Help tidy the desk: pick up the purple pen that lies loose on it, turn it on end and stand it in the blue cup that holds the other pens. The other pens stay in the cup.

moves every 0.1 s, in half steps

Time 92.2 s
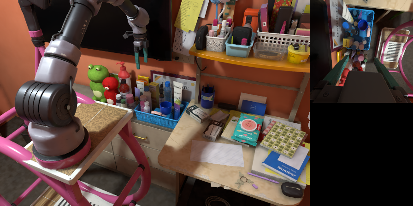C535 R475649550500600500458500409080e444534474

R498498499
R504498482500498500500
R515500454500494500500
R529502423500482500500
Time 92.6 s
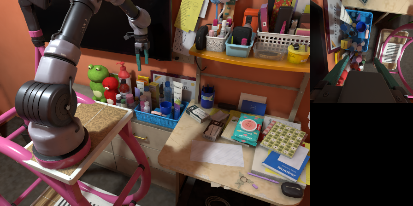C535 R477649544500600500461500408080e445531471

R538502399501468498500
R547504385499460497500
R548504383499456497500
R551504387498454499500
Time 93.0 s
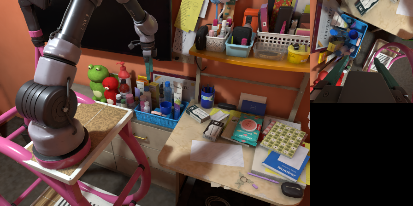C535 R487650520501600500490500400080e452522459

R553504387498454499500
R557506389499454497500
R561504388501454498500
R564504392501454498500
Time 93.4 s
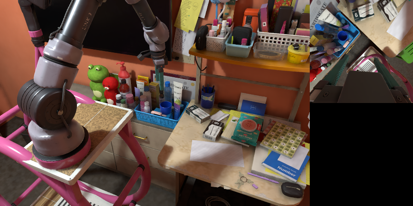C535 R500652497503600501524501403080e462516444

R566506392499454497500
R568506397499454497500
R572506399500456500500
R578506401500454500500
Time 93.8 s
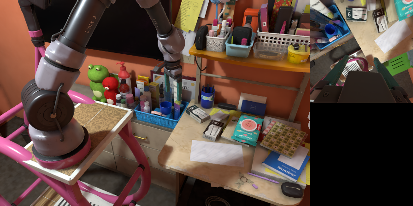C535 R514653477503600502552500414080e472514429

R581506404501454498500
R583506409501456498500
R587506411501456498500
R580506423501466498500
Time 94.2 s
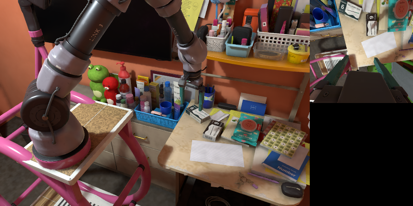C535 R532655458503600504577500436080e484517413

R567504440501480498500
R541502464
R516498485500498500500
hold
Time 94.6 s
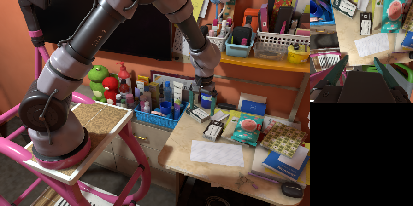C535 R542656449503600505583500444080e489520406

hold
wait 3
R497496503
hold
hold
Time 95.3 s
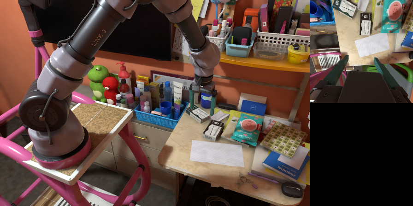C535 R542655449503600505583500444080e488519406

hold
R514512484498488499490
R533526470497476501480
R545536459497458503500
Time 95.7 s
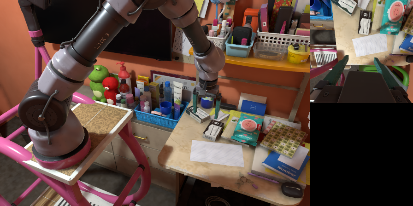C535 R545658446502600504587500451080e492522404

R548540456496442500470
R552544453496436500500
R552546453496434500489
R551546455494434500500
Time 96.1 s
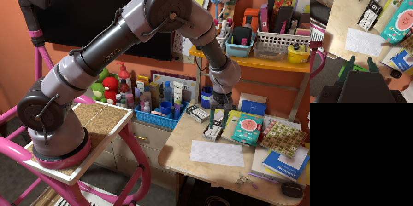C535 R558669435500600501600500500039e503533396

R550546457494436498490
R548546456494436498500
R549548454494434498490
R550550459495434496500
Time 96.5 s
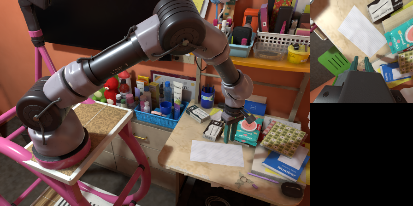C535 R569680425501600497588501547019e511546390

R550550459495436496500
R548552458495436496500
R547554460498436495500
R542552467498446495500
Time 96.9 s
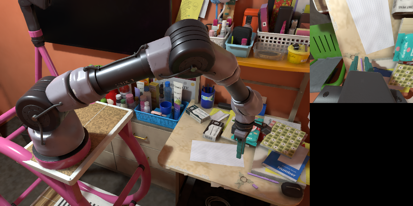C535 R579692417506600496557500582019e516558383

R535548470498460495500
R527540478499478497500
R519530484
R509516493
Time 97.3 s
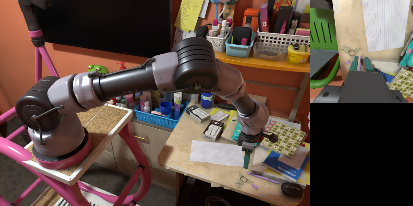C535 R585700412507600496546500589019e520568380

hold
hold
hold
R503518499
R508538496501500498500
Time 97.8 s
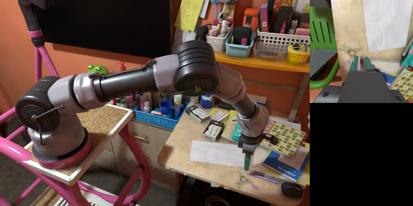C535 R585704412508600496546500589019e520570380

R508542496
R508530496
R505524498
R503518497
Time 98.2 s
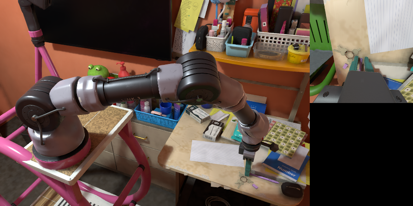C535 R587710411508600496546500589019e522577381

hold
hold
R499496502500500500481
hold
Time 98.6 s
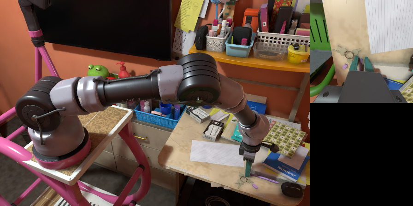C535 R587711411508600496546500589019e522578381

R498498499
R498498499
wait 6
R498496499
hold
hold
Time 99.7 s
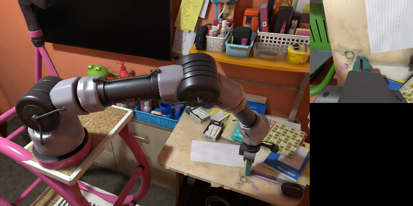C535 R587711411508600496546500589007e522578381

hold
R498474499
R496448505501502503500
R486418525507512511500
R473402550513524522500
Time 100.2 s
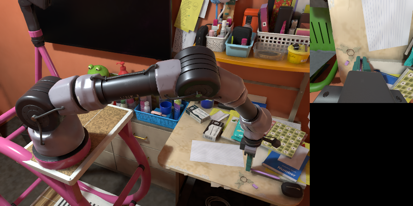C535 R586702413505600498549500587007e521572380

R463402576520534531500
R456414595528540538500
R454426607533544538500
R454430613536544535500
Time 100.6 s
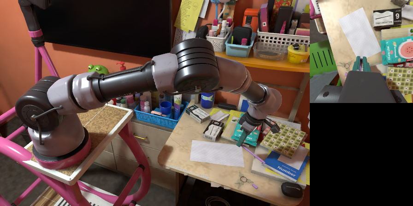C535 R578683431483597518571499570007e519568378

R456434618539544532500
R457438621543544529500
R461440622544544525500
R462442625545544521500
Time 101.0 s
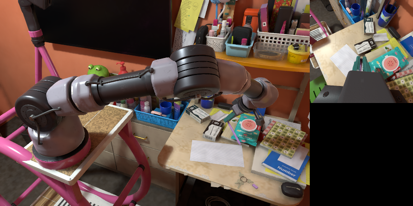C535 R570671456475582551590500544007e519569372

R466444624549544518500
R470448625550544514500
R474448627550546508500
R476450628550546504500
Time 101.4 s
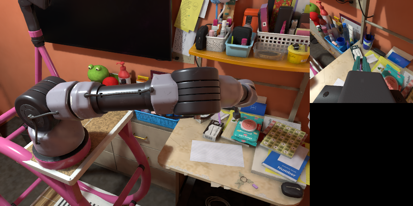C535 R564660483489557581599499514007e519578362

R481452625551546502500
R487456621549544499500
R492464606540536496500
R498474585527526495500
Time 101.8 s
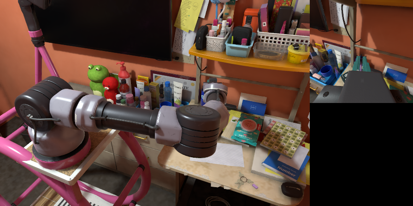C535 R561651507515528595599499484007e520605360

R501484566516514497500
R501492548507506498500
R500496523
R499498508502502501500
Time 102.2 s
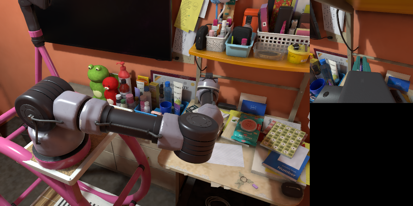C535 R562649518522521595597500478007e521614366

hold
hold
R503498514508500496500
R508498531517500494500
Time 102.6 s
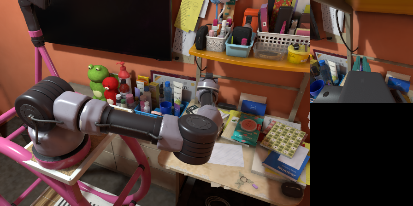C535 R562649519522519596597500477007e520618367

R513506545526500493500
R517516547531500492500
R513530533523500496500
R506534519511500498500e469576531
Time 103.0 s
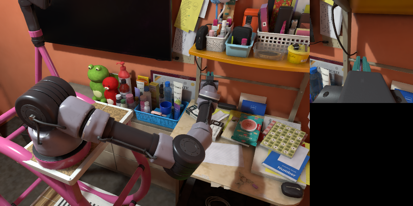C535 R566653527522501597597499478007e513646376

R500532511507500498500e486532520
R500538511e496512518
R503552510500502500500e498506516
R501562509496502500500e500504517
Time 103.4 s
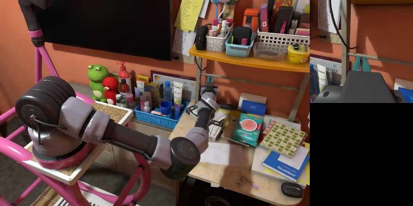C535 R566662530523498597597500477007e511650381

R501566509493500502500
R502562507491500501500
R500552506e500502517
R498542506496500500500
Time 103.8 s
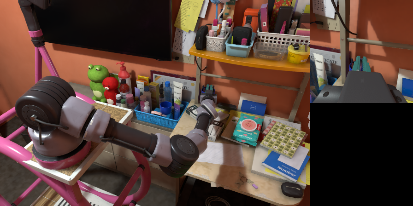C535 R567676531523502597597500477007e511651384

R500528504496500500500
R499516502
R497506501
hold
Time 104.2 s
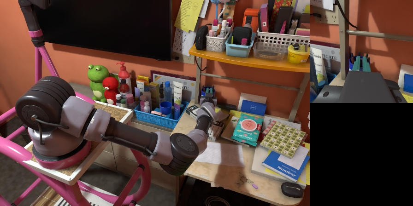C535 R567680532523504597597499477007e511651386

hold
hold
R498496499500500500510
R498496499500500500508
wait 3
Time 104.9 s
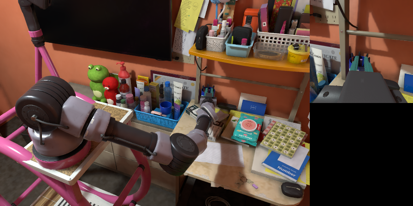C535 R567680532523504597597500477015e511651386

hold
R496494494
R493488478
R489478455495500502533
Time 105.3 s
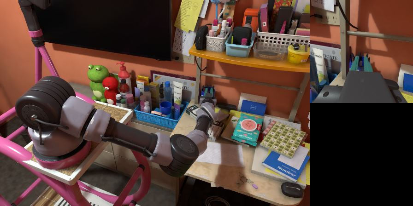C535 R567680531523504597597500477015e511651384

R483466432490500503500
R480458418486500503500
R478456415482500504500
R480460422479500505500
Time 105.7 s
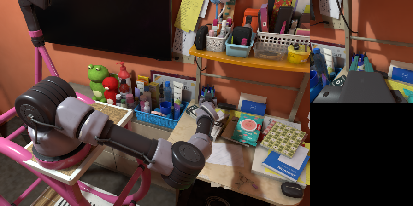C535 R563673516523512597597500477018e513640365

R481466435479498505500
R487476455484498503500
R492488480
R497496497
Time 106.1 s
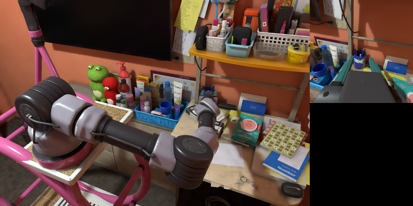C535 R560667504522525594597500477048e515625355

hold
hold
R498498499
hold
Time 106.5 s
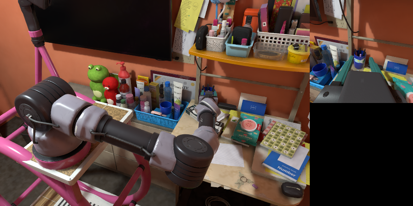C535 R560667503522525594597500477048e515624355

hold
hold
hold
hold
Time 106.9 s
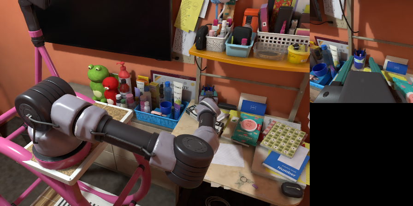C535 R560667503522525594597500477048e515624355

hold
hold
hold
hold
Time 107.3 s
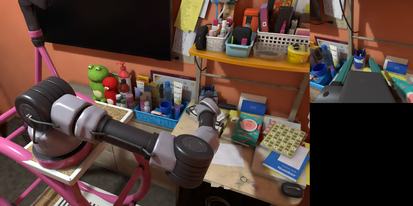C535 R560667503522525594597500477048e515624355

done
